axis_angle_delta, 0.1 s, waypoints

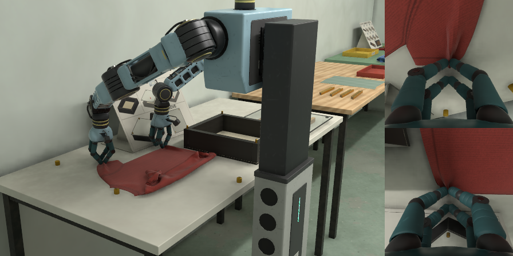R 500 -133 817, 8 0 -100, -1 100 0, 0, tips 18 -8 131, 19 7 131, -19 5 131, -19 -4 131. L 571 128 818, 10 -6 -99, 49 87 0, 0, tips 19 8 131, 19 -8 131, -19 -4 131, -19 5 131. Base. Camera -655 1277 1446, 55 -78 -30, -82 -58 0

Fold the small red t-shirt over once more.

right position: -0.3 0.0 0.4; rotation: 0.08 -0.98 -0.17 2.9; gripper: 0.0; thumb: 0.0 3.1 -2.1; index: 0.0 -4.2 -3.6; middle: 0.0 -4.1 -3.8; ring: 0.0 4.1 -3.8
left position: 0.0 0.0 1.0; rotation: -0.99 0.11 0.02 0.2; thumb: 0.0 -3.2 -2.3; index: 0.0 4.1 -3.5; middle: 0.0 4.2 -3.8; ring: 0.0 -4.2 -3.7
base: 0.0 0.0 0.0
